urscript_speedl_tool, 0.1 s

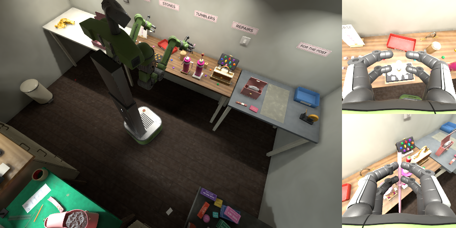R 219 991 1261, 77 52 37, 44 0 -90, 2, tips 19 -7 146, 18 11 146, -18 10 146, -18 -8 146. L -186 1010 1578, 40 71 58, 82 0 -57, 23, tips 18 20 131, 18 -19 131, -18 -23 131, -18 23 132. Base. Camera 2202, 1 88 47, 100 -1 0

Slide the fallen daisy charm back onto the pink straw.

speedl(in_tool([0.000, 0.000, 0.000, 0.00, 0.00, 0.00]), a=5) # right
rq_move(255) # right
set_thumb([0.000, 0.000, 0.000]) # right
set_index([0.000, 0.000, 0.000]) # right
set_middle([0.000, 0.000, 0.000]) # right
set_ring([0.000, 0.000, 0.000]) # right
speedl(in_tool([0.000, 0.000, 0.000, 0.00, 0.00, 0.00]), a=5) # left
rq_move(208) # left
set_thumb([0.000, 0.000, 0.000]) # left
set_index([0.000, 0.000, 0.000]) # left
set_middle([0.000, 0.000, 0.000]) # left
set_ring([0.000, 0.000, 0.000]) # left
set_base([0.000, 0.000, 0.00])
